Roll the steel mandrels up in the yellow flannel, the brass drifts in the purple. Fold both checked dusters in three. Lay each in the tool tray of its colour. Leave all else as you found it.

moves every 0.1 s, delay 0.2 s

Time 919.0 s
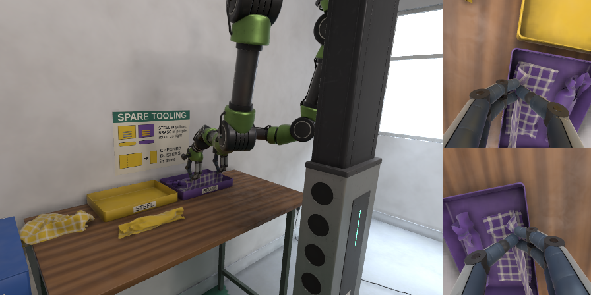C512 R501602580497599510561510422000t500494644i512504646m488504646e588534518 L469603549491600503428491569000t500507645i512495647m488496646e514534454

R488507514500499500500 L487508512
R488508514 L487509512501499501500
R490509513501499501500 L489509511
R491511511 L490510509502499502500
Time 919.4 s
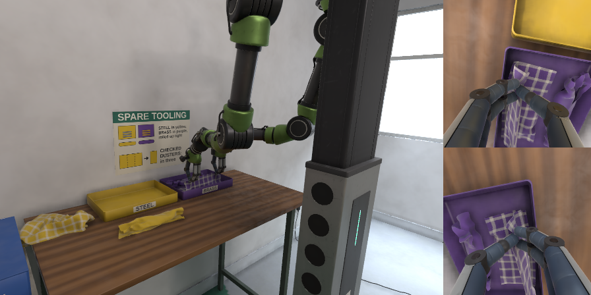C512 R497604584497599510562509422000t500494644i512504646m488504646e583533521 L466606553491600502428492569000t500507645i512495647m488496646e512532459

R492511510503500502500 L491511508502499502500
R493512509503500502500 L492512507502499503500
R494511508503499502500 L493512506502500503500
R495509507 L495510504502500502500
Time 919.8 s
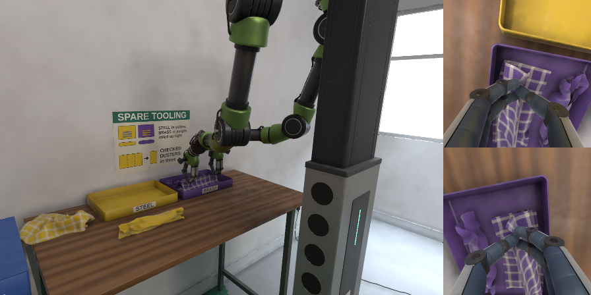C512 R494608587496599511562512422000t500494644i512504646m488504646e579532524 L463609556489599504427489568000t500507645i512495647m488496646e510531463

R497507505 L496507503
R499504503501500501500
hold
hold
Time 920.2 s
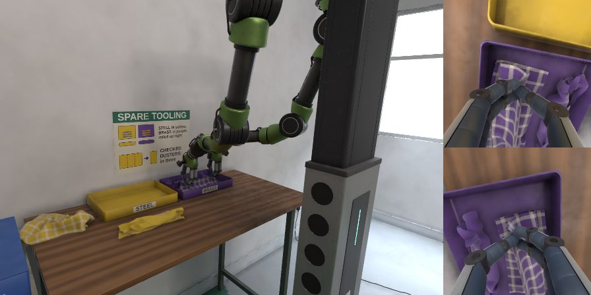C512 R493611589494599513562513423000t500494644i512504646m488504646e577531525 L461612558487599506428487568000t500507645i512495647m488496646e509530465

hold
R500501501 L499501500500499501500
R498502503 L497503501
R495504506501500500500 L495504504
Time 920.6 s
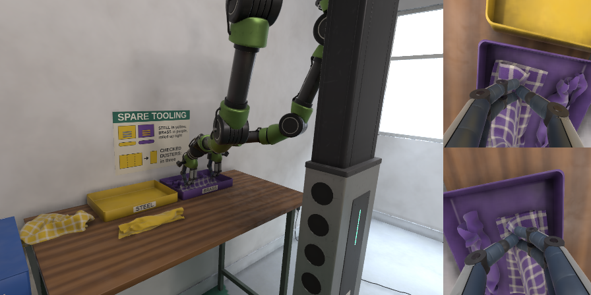C512 R493611589494599513562514423000t500494644i512504646m488504646e577531525 L461612558487599506428486568000t500507645i512495647m488496646e509530465

R494505509501500501500 L493505506
R493506510 L492506507501499501500
R492507510501499501500 L492507507
R492507510 L492507507501499502500
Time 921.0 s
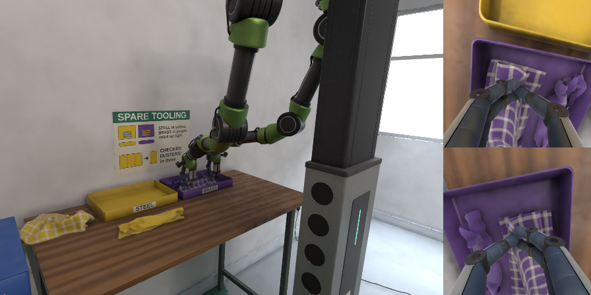C512 R491612591493599514562515423000t500494644i512504646m488505646e575530527 L460613560487599507427486567000t500507645i512495647m488496646e508529469

R492508509500499501500 L492507507
R492508509500499502500 L492507507500499502500
R493509509 L492507507500499502500
R493508508 L493507507
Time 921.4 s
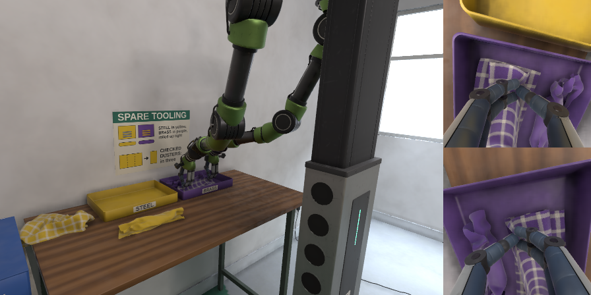C512 R488615595492599514563516424000t500494644i512504646m488505646e570528531 L457616563485599507427484566000t500507645i512495647m488496646e506527473

R495507507500500502500 L494506506
R496505505 L496505504500500501500
R498504503 L497504502
R499502502 L499502500500499501500
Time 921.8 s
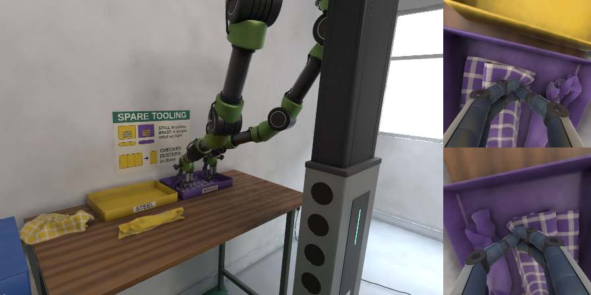C512 R485618597490599514563517424000t500494644i512504646m488504646e566526534 L455618565484598507427483566000t500507645i512495647m488496646e504524478

hold
hold
L500499499
hold
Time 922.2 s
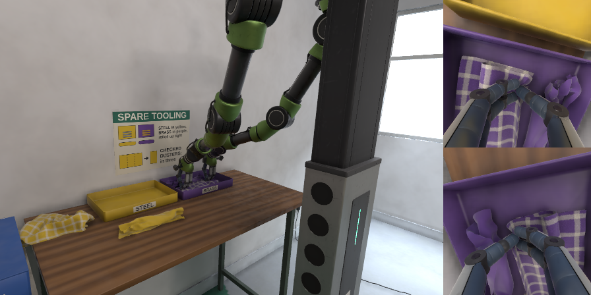C512 R485618598489598514563518424000t500494644i512504646m488504646e565525534 L454619566483598507426482565000t500507645i512495647m488496646e503524480

hold
R503497498501500500500 L502497497501501501500
R505494496502500501500 L504493495502501502500
R508489492503500502500 L507489492503501503500
R510484490504501503500 L508484489504501504500
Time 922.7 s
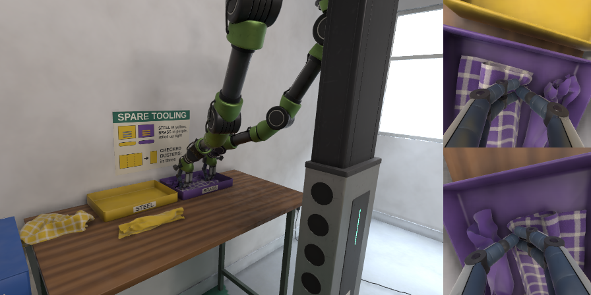C512 R485618597489598515563518424000t500494644i512504646m488504646e566525534 L455618566482598508427481566000t500507645i512495647m488496646e504525478

R512482488505501504500 L510483488505501504500
R512482488506501504500 L511483487506501504500t500475485
R512484488506501504500 L511485488506501504500
R511485488506501504500 L511486488506501505500i500519490
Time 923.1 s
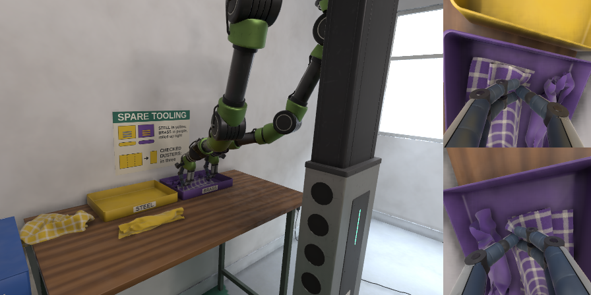C512 R488612594485597520561525425000t500494644i512504646m488504646e575530527 L458613562478597514429474565000t500507645i512495647m488496646e508529469

R512486488506501505500 L510487488506500505500
R512485488506501505500 L510487488506500506500
R512486487507501506500 L511487487506500506500
R512486487507501506500 L511488487506500506500
